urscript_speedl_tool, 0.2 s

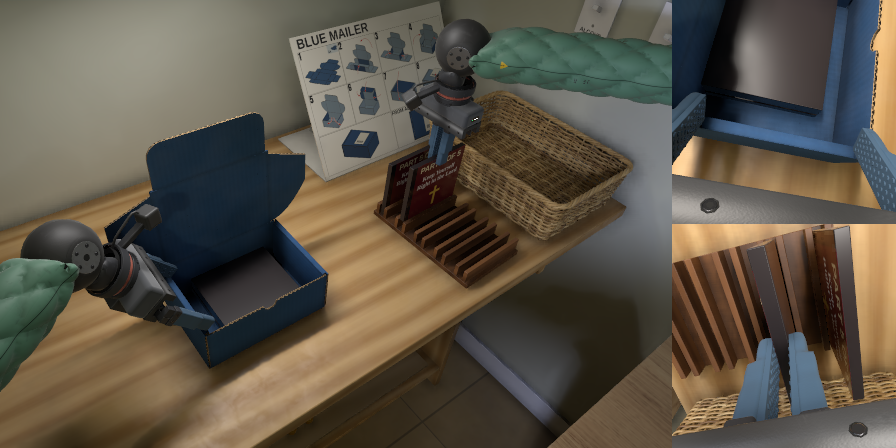R 228 590 847, 0 100 -1, -64 0 77, 9. L -180 651 540, 51 76 39, 61 0 -80, 110. Base. Camera 751, 5 67 74, 100 -7 0

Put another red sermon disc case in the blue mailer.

speedl(in_tool([0.152, -0.006, -0.155, -0.14, 0.00, 0.02]), a=5) # right
rq_move(254) # right
speedl(in_tool([0.000, 0.002, -0.002, 0.00, 0.00, 0.00]), a=5) # left
rq_move(0) # left
set_base([0.000, 0.000, 0.00])
